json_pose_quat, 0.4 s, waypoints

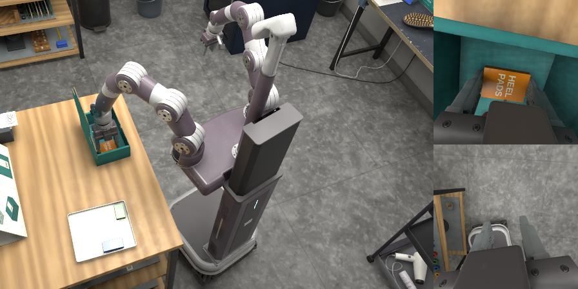R 509 -262 937, 17 0 -98, 0 -100 0, 44. L 353 377 819, -14 3 -99, 21 98 0, 68. Base. Camera -656 839 2400, 39 -44 -81, -61 -78 13
{"right": {"position": [0.509, -0.262, 0.937], "rotation": [0.000, 0.996, -0.001, 0.087], "gripper": 0.044}, "left": {"position": [0.353, 0.377, 0.819], "rotation": [0.072, -0.106, -0.992, -0.009], "gripper": 0.068}, "base": [0.000, 0.000, 0.000]}

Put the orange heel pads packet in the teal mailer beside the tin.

{"right": {"rotation": [0.001, 0.996, -0.001, 0.087]}, "left": {"position": [0.353, 0.377, 0.818], "rotation": [0.069, -0.110, -0.991, -0.010], "gripper": 0.081}}
